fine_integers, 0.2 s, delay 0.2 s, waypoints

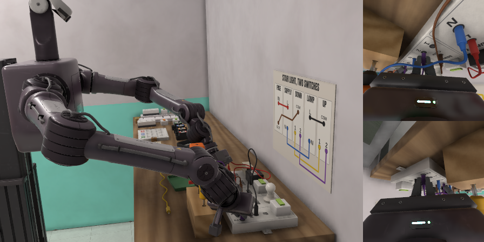R 589 -330 54, 43 59 -69, -82 57 -2, 10. L 591 -167 58, 32 -54 -78, 86 51 1, 11. Base. Camera 338 -1224 546, 11 97 -23, 99 -12 -5
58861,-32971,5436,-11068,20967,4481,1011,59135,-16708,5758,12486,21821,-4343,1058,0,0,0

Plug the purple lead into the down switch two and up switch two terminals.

58650,-33134,4307,-11152,21147,4660,0,59182,-16539,4479,12527,22026,-4426,33,5,52,4
